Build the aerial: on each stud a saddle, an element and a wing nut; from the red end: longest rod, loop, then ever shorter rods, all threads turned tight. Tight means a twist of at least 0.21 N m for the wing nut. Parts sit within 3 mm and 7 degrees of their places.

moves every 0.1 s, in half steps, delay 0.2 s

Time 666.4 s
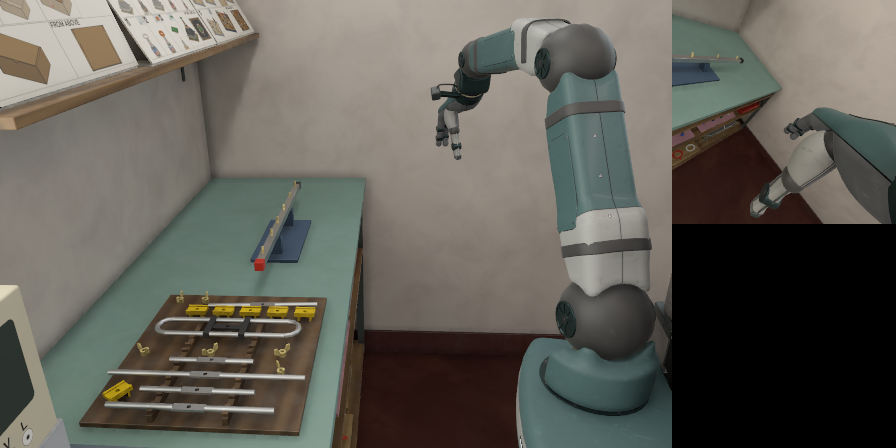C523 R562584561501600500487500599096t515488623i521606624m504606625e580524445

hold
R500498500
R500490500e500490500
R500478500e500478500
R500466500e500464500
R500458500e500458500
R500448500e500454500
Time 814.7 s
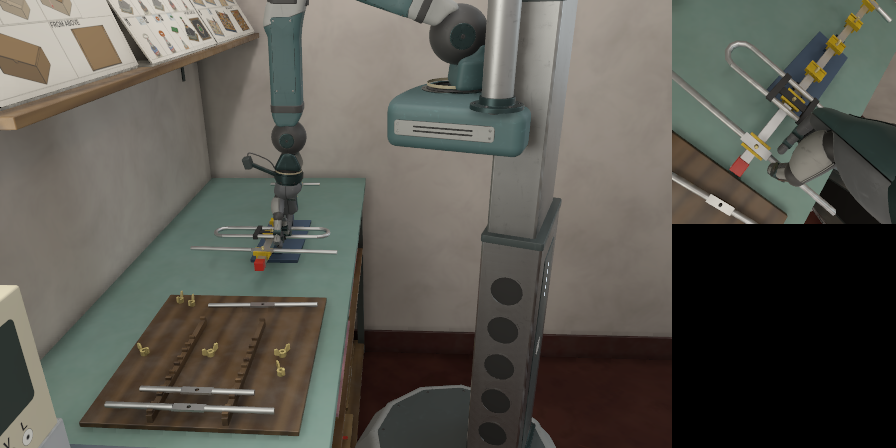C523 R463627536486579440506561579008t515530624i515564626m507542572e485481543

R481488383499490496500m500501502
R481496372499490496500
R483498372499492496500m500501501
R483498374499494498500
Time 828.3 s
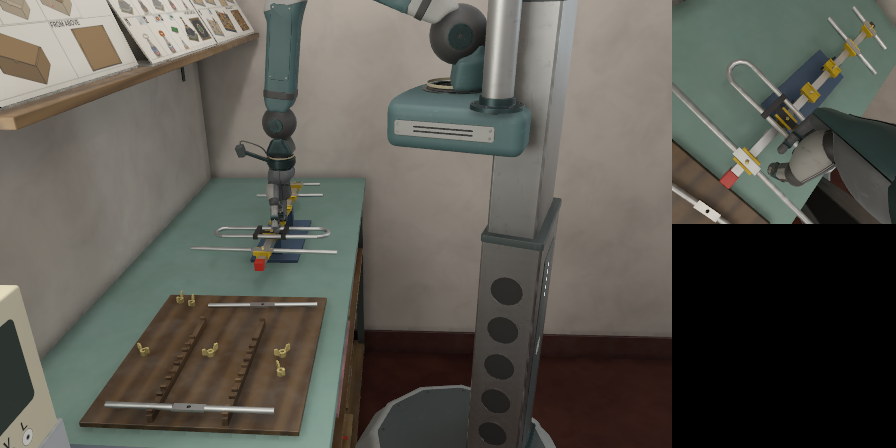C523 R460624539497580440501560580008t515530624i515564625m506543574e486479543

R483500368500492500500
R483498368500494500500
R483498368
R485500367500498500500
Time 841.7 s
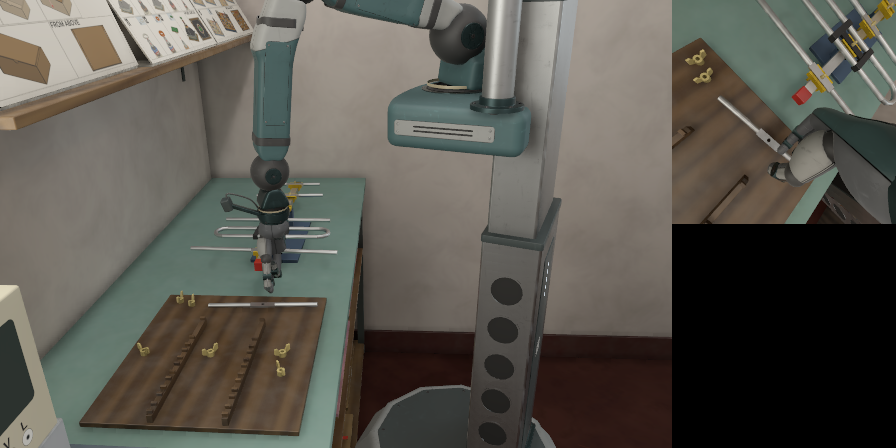C523 R461638502498580440503560580008t515531624i515563625m506543574e483494516

R500530500t500499501i500502501m500500501
R500522500i499505501
R502514501
R510506499
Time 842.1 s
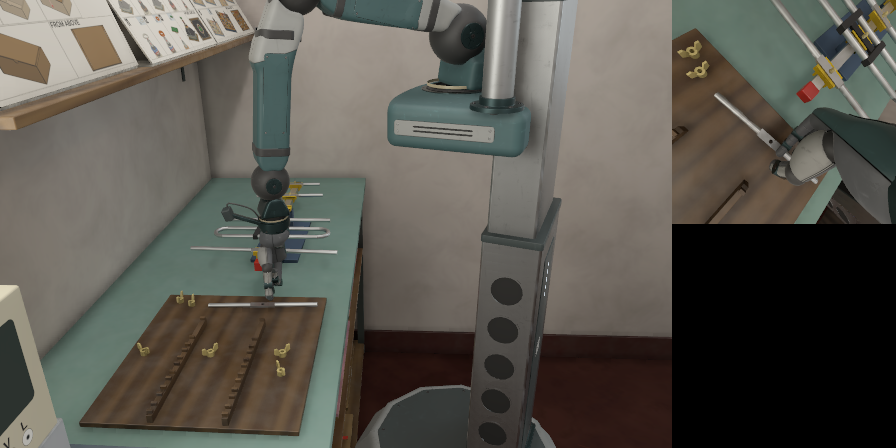C523 R461645502498580440503560580003t515533624i516560625m506543574e481499515

R523502500
R539500499
R556500499
R574500498500502500500i500502501
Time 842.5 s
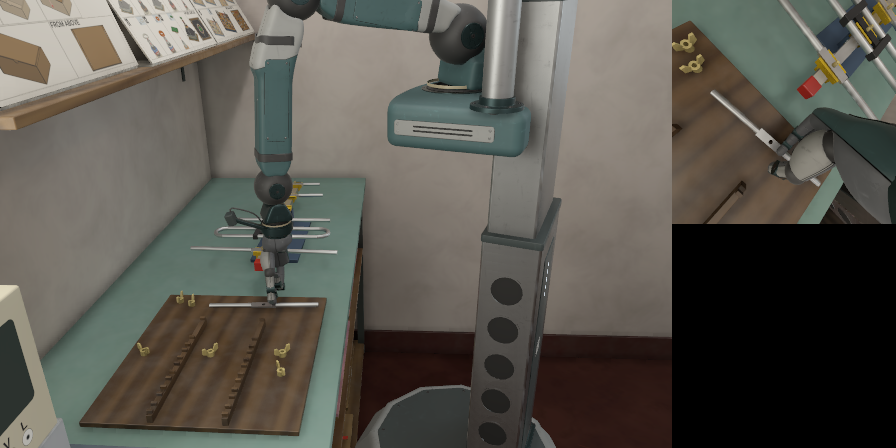C523 R464646502498580440503560580005t515532625i516560625m506543574e482499514

R584500497
R577500499500500500500i499503501
R560500500i499503501
R539500499
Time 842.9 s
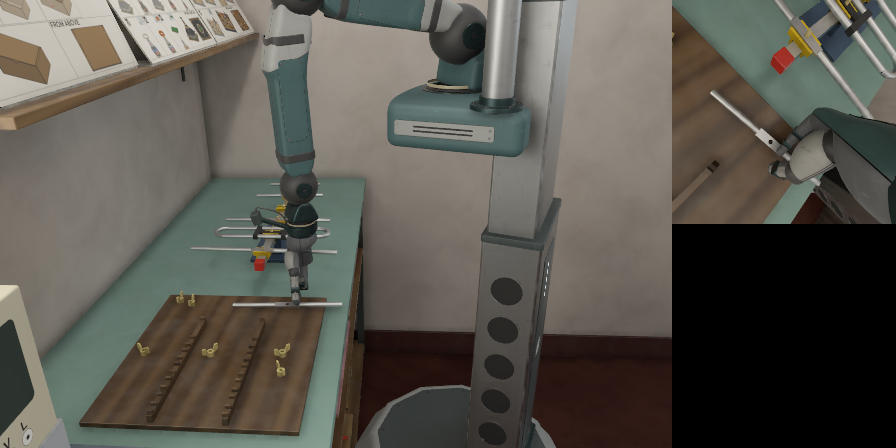C523 R479646501497580440504560580005t515532625i516560625m506543574e484498509

R523500500
R511496501
R504492501i499503500
R508488506500498500500
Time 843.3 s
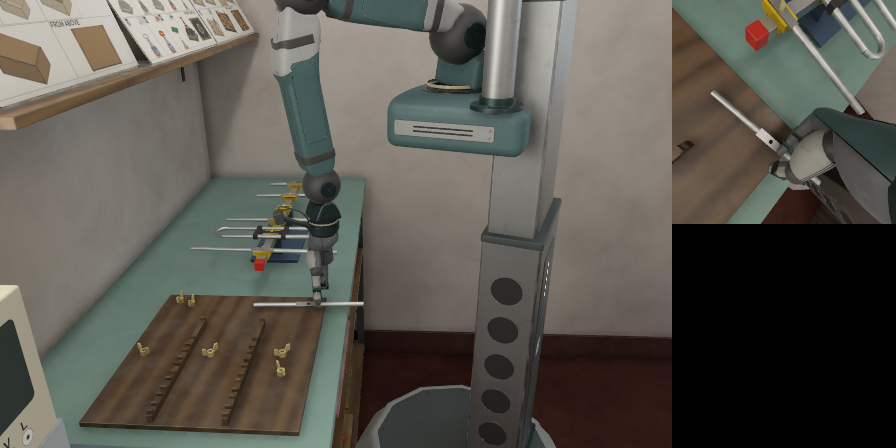C523 R486645501498580440503560580005t515532625i515561626m506543574e485498507

R514488513i500499500
R520494519
R524502520
R522506519
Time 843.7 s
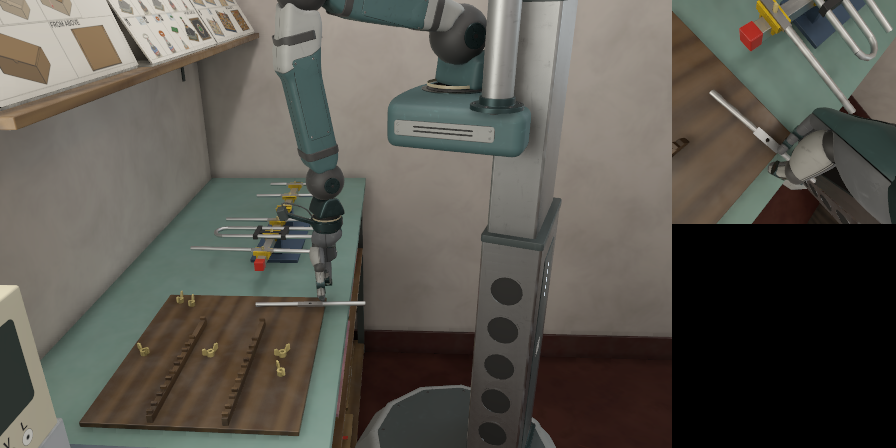C523 R489643503498580440503560580006t515532625i515562626m506543574e485496508

R518506514
R510504507
hold
hold
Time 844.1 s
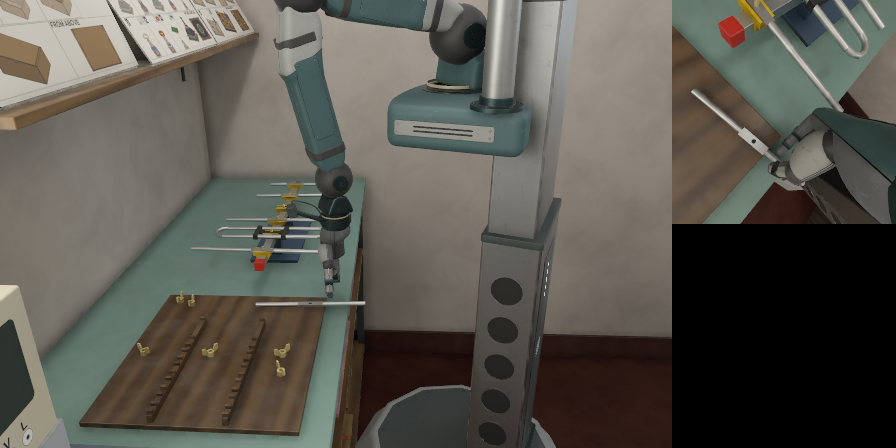C523 R493644506498580440503560580006t515532625i515562626m506543574e484498509

R498508501
R496518501
R497522497
R500522492
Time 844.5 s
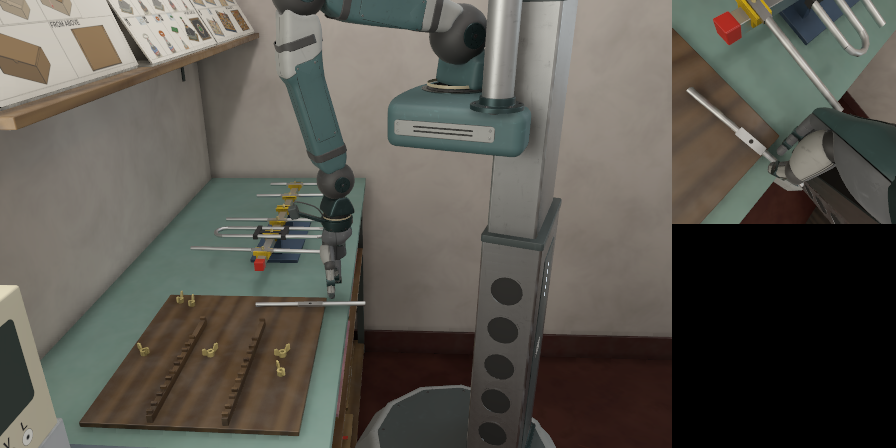C523 R492647506498580440503560580006t515532625i515562626m506543574e483500509

R499516490
R500510494
R501504498
Ri500501500
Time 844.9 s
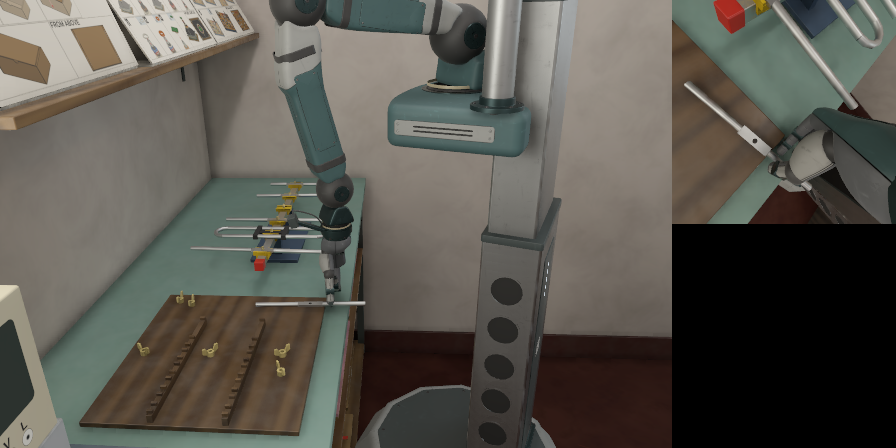C523 R492650505498580440503560580005t515532625i515561626m506543574e483503507

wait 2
Rt500506500i501495500
hold
Rt500506500i501494500
Rt500503499i500497499
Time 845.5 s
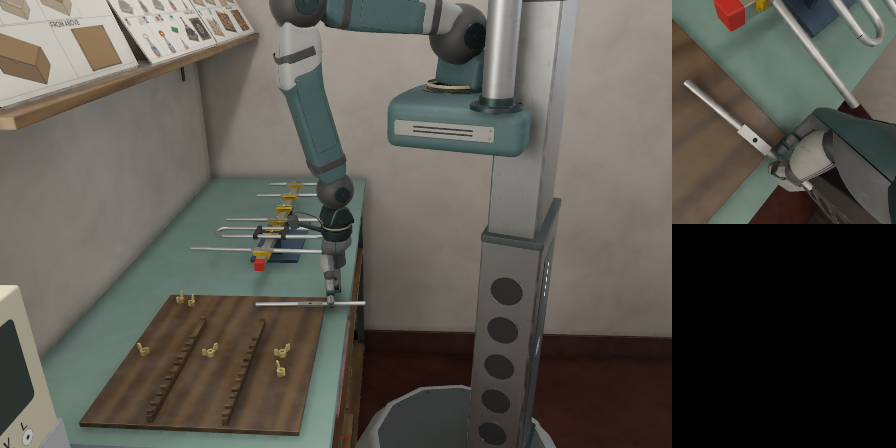C523 R493650505498580440503560580002t515534625i516559626m506543574e483503507

Rt501507498i501494498m500500499
Rt501510496i501490496m500500497
R500498500t501511496
R500494500t501511496i502489496m500500497
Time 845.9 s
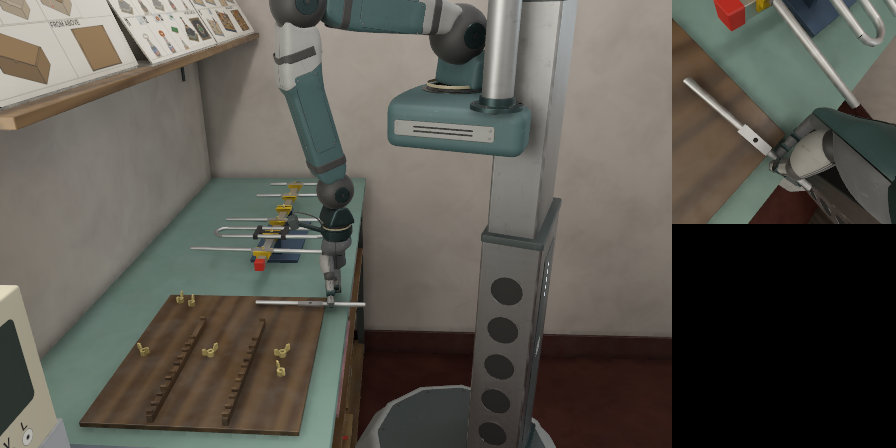C523 R493650504498580440503560580000t515536625i516557626m506543573e483503507

R500488500m500500497
R500484500m500500497
R500486500m500500497
hold
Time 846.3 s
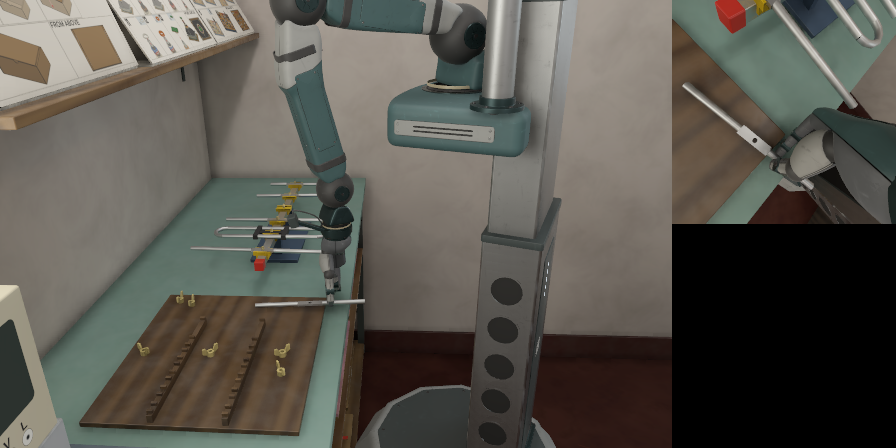C523 R492648504498580440503560580000t515537624i517557626m507544570e484501507

Rm500500497
hold
Rm500500497
R500494500
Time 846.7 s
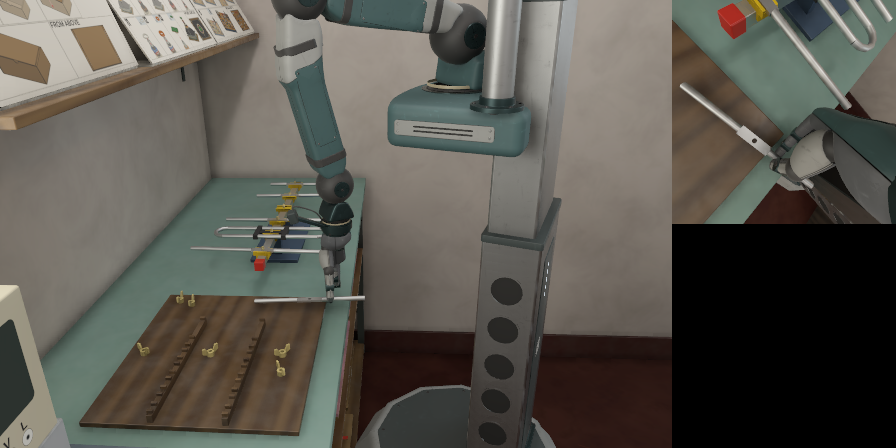C523 R492647504498580440503560580000t515537624i517557626m507544567e484500507

R500482500
R501462502m500501498
R501438502
R497422518500502500500
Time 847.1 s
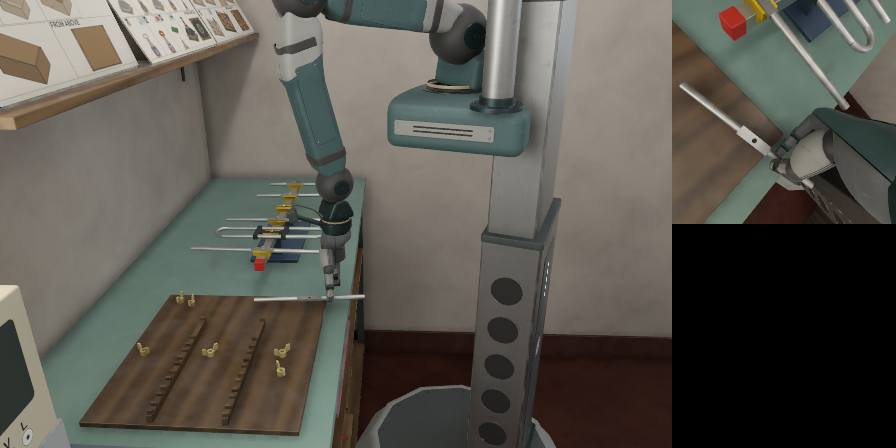C523 R492644504498580440503560580000t515537624i517557626m507544564e485496508

R489418549500506500500
R481434586500510500500
R474458615500514500500
R472480628500514500500
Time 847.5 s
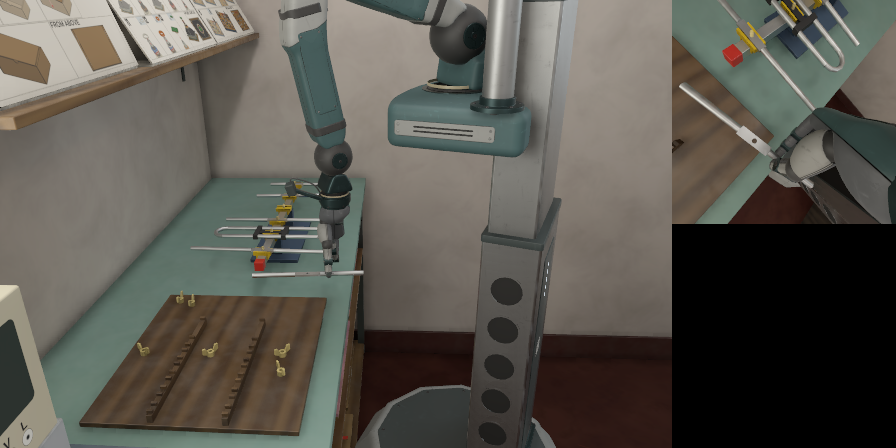C523 R490628514496580440506560580000t515537624i517557626m507545563e488481520

R470492631500514500500
R473498632500514500500
R471500633500512500500
R472500635
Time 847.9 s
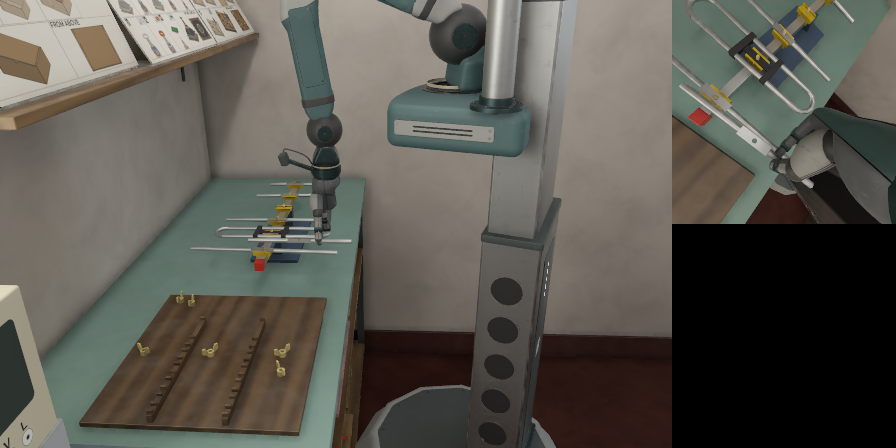C523 R485625537491580441513560579000t515537624i517557626m507545563e487477548

R469500633
R469502633
R469504633501498502500
R469504633501494502500
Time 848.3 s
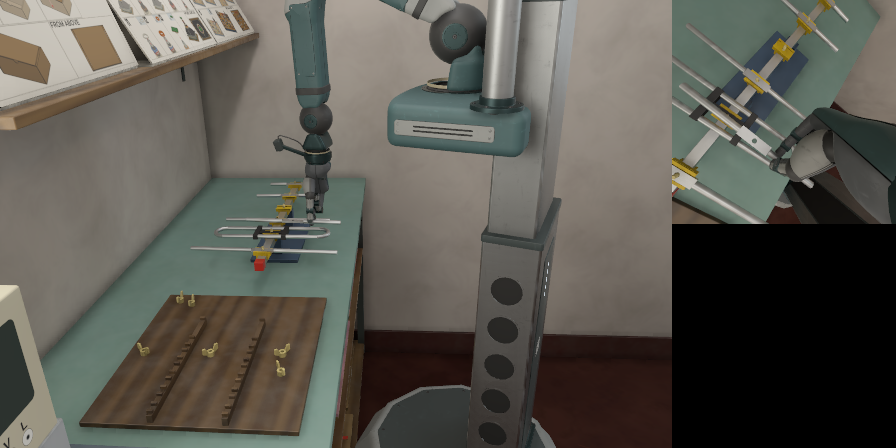C523 R480625564488580441516560578000t515537624i517557626m507545563e493478571

R469504633500490500500
R472506620500488500500
R477508596501488502500
R483510565501492502500
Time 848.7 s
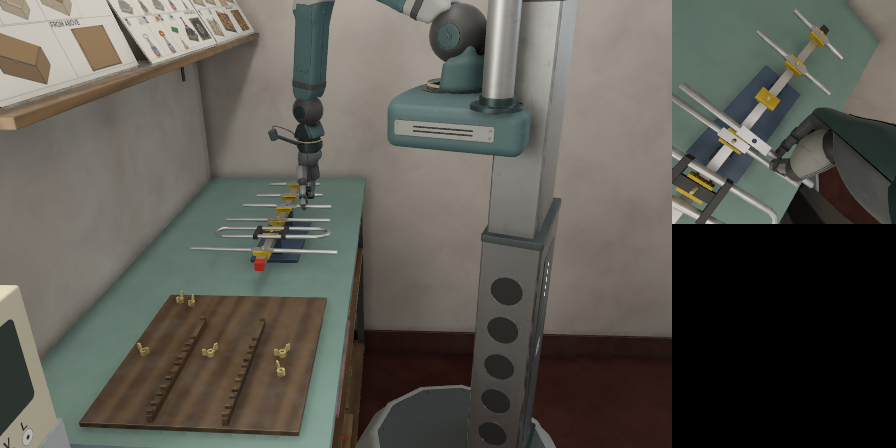C523 R474625591491580440512560579000t515537624i517557626m507545563e500482586

R491512536501496502500
R496510514
hold
hold
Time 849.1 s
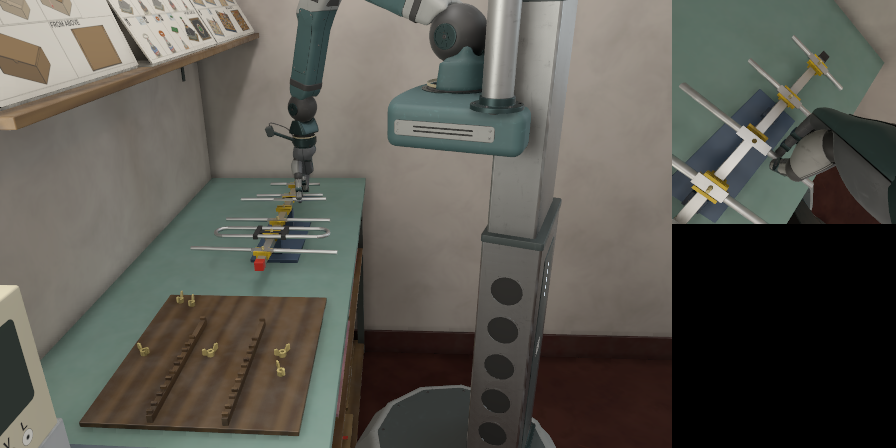C523 R471627603494580440508560579000t515537624i517557626m507545563e501486591

R500500500
R500500500500500500500
R500502500
R500506500500498500500
R500510500
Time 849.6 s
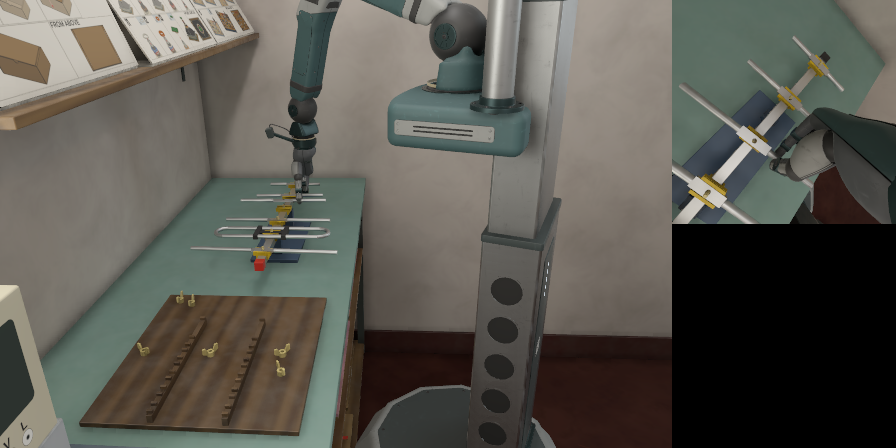C523 R471628603494580440508560580000t515537624i517557626m507545563e501486591

R500514500
R502514499
R502514499
R501510502
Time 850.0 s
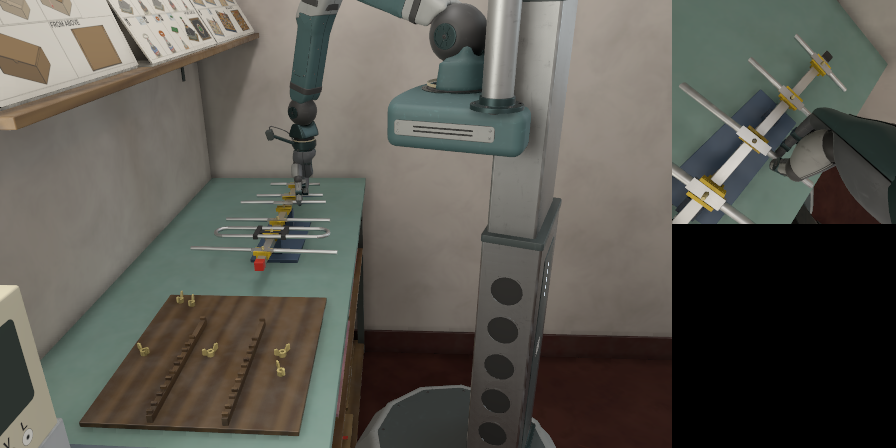C523 R471630603494580440507560580000t515537624i517557626m507545563e500489591

R501508504
R501506502t502511497
R499506496
hold
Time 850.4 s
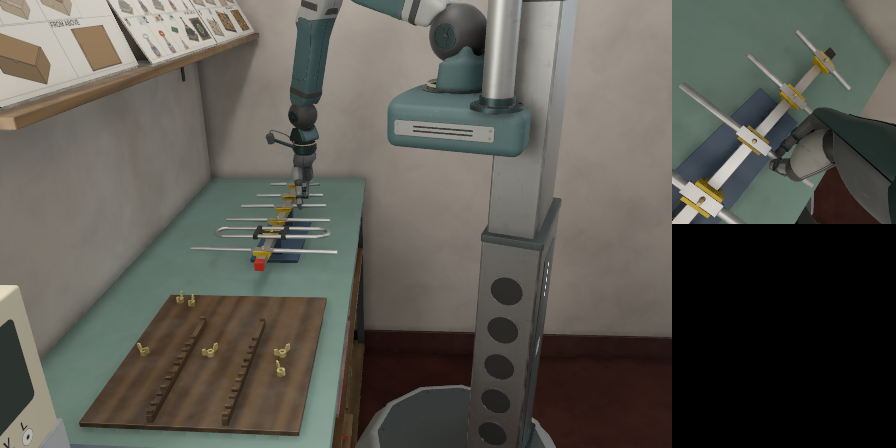C523 R471632604494580440507560580000t515537624i517557626m507545563e500490592

R499502498
R501500502
hold
hold
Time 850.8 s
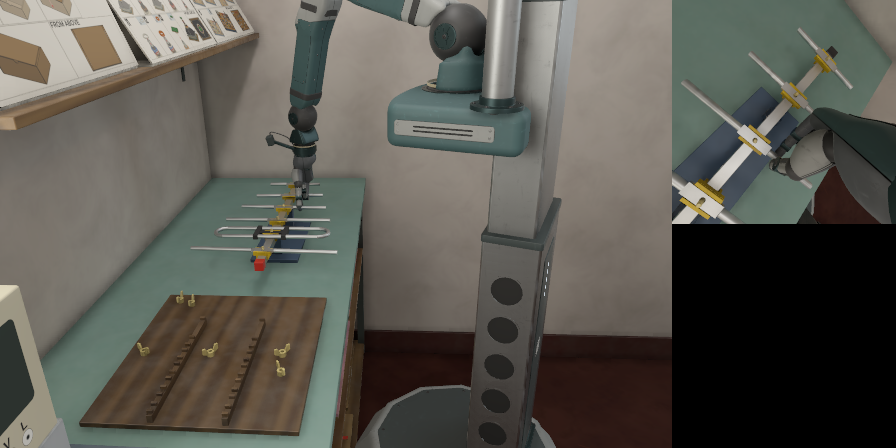C523 R471633603494580440507560580000t516537625i517557626m507545563e499491592

hold
Rt501505498i500494498
Rt500499500i500499500
Rt500498500i500502500
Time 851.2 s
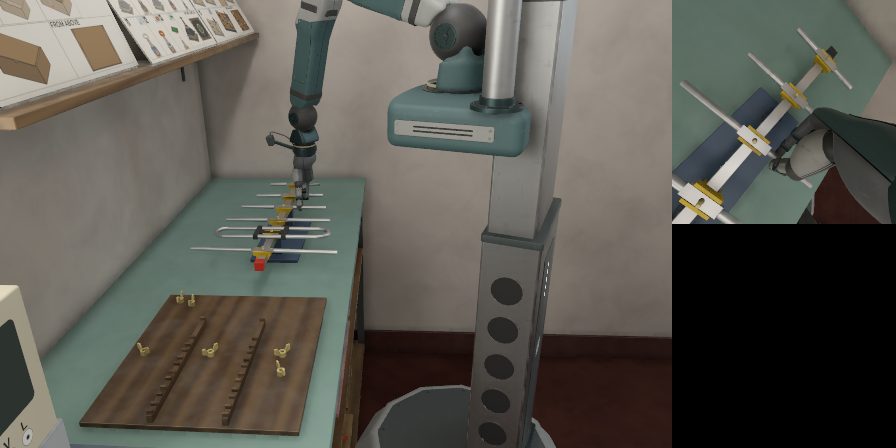C523 R471633604494580440507560580000t516536625i516557626m507545563e499491592

Rt500497500i500504500
Rt500497500i500504500
hold
Rm500500502
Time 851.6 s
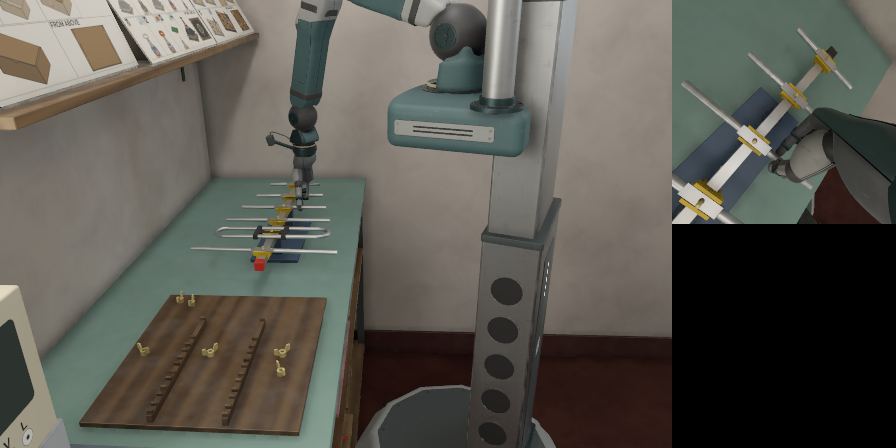C523 R471633604494580440507560580005t515533625i516560626m507545563e499491592

Ri499501500m500499507
R501494504m500499505
R501482510m500498505
R495468504501494502500m500498504
R482458482504484505500
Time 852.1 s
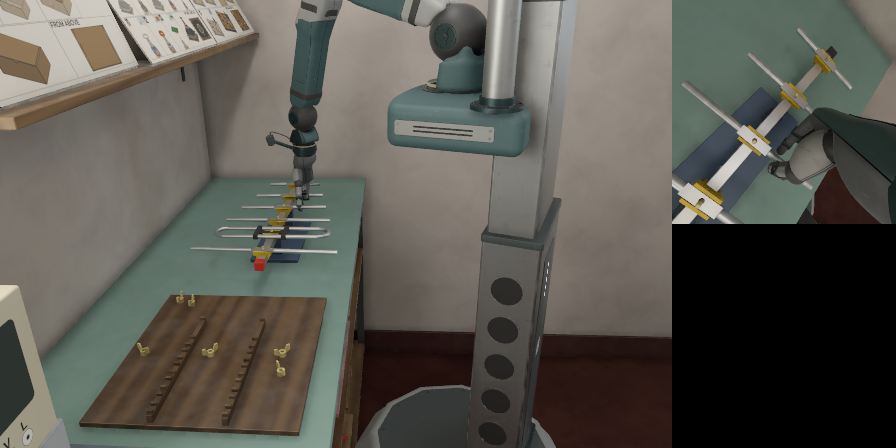C523 R471631604494580440507560580006t515532625i516562626m507543569e500490592

R461462449507470509500m500500502
R438476414512456513500m500501502
R426488394513446517500
R422494387514442519500
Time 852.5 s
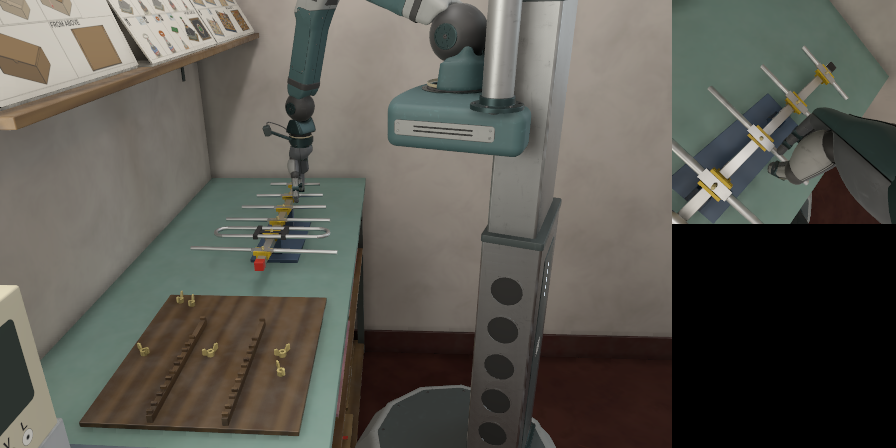C523 R464624595501583444488556582005t515532625i515562626m507542572e497483583

R422496387514444519500m499501501
R424498384514444519500
R423498382512446521500
R423498380512448521500
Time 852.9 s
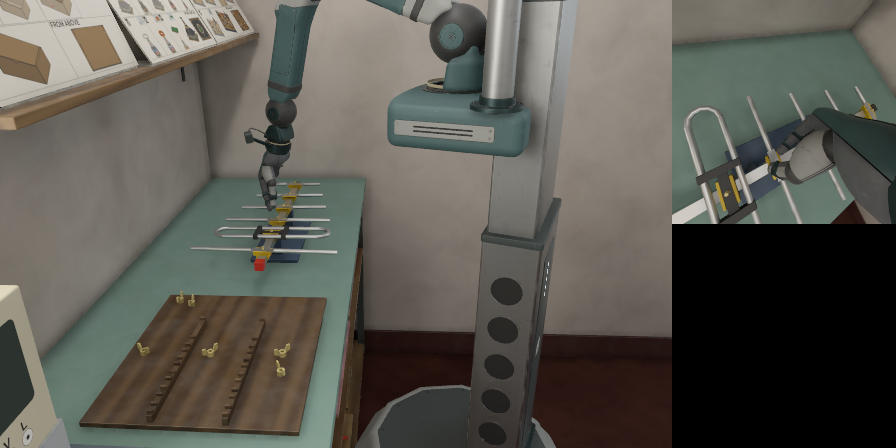C523 R451624576510588453453545576006t515532625i515562626m506543574e489482567

R423500380512448521500
R423500382512450521500
R425502382511452524500
R425502382511454524500
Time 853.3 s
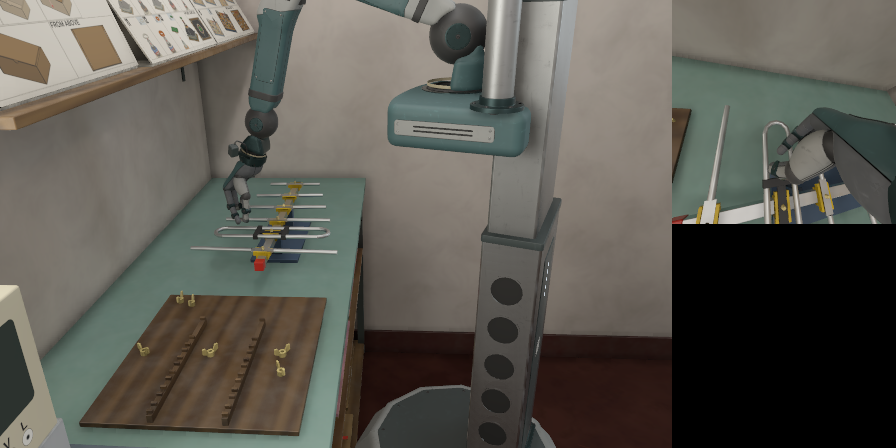C523 R435624554513593466422530555006t515532625i515562626m506543574e484485551

R427508381511456524500
R428516383511458524500
R434528392508462523500
R443542408508470521500
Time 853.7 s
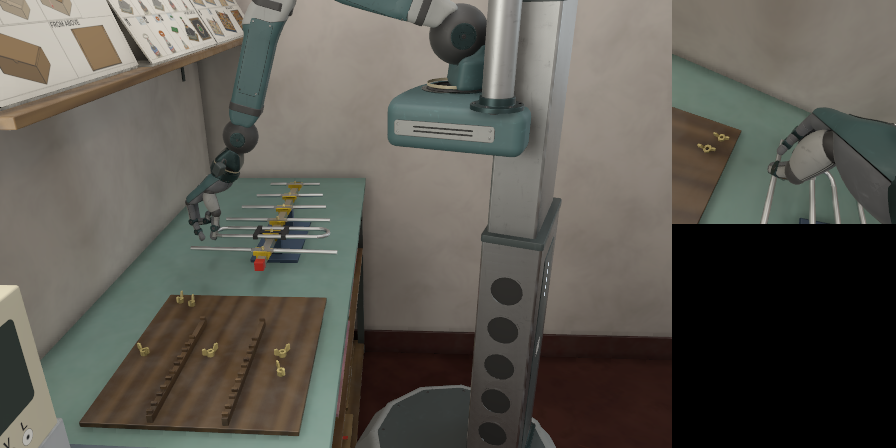C523 R420625531507597477405513529006t515532625i515562626m506543574e480491537

R461548436504480515500
R481550468503490510500
R495538489
hold
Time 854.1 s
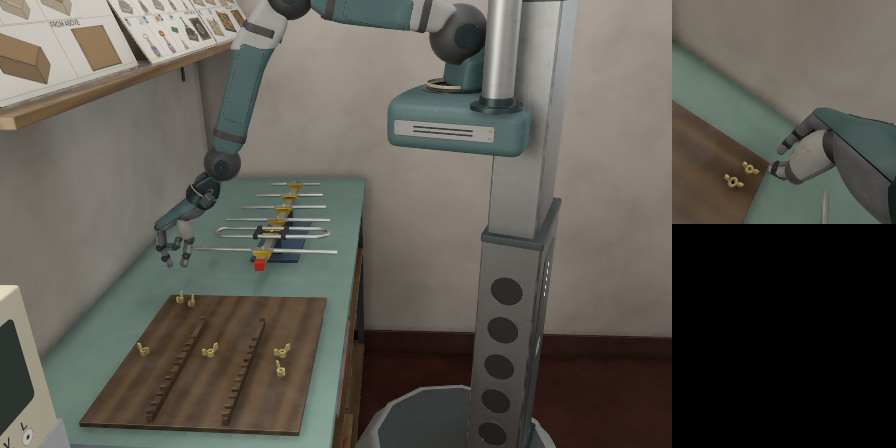C523 R409634516499599483400500510006t515532625i515562626m506543574e477504530

hold
R500500500500500500500
hold
hold
